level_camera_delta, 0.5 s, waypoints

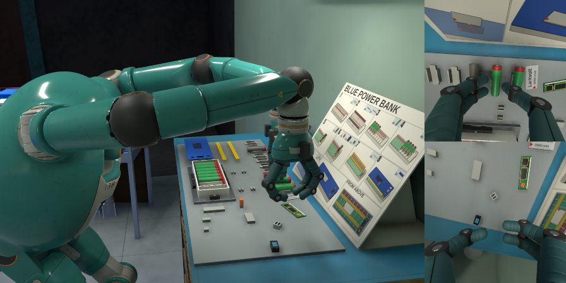R 155 381 745, 2 100 -2, 90 -1 43, 22, tips 0 -21 130, 12 19 131, -12 19 131. L 172 431 1011, 0 100 0, 14 0 -99, 22, tips 0 20 146, 12 -19 147, -12 -19 147. Base. Camera 481, -1 32 95, 100 2 0

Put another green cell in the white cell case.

R500500500500500500501t500500500i500501500m500501500 L500520498500500500504t500502500i500498500m500498500 B500500500
